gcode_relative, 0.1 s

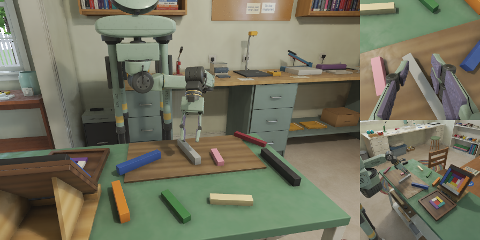R 614 177 98, 54 -18 -82, -31 -95 1, 40. Camera 1313 30 450, -92 14 -37, 16 99 -1

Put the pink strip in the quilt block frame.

G91 G1 X1.6 Y21.6 Z-3.1 A-0.1 B-0.2 C3.7 S39.7
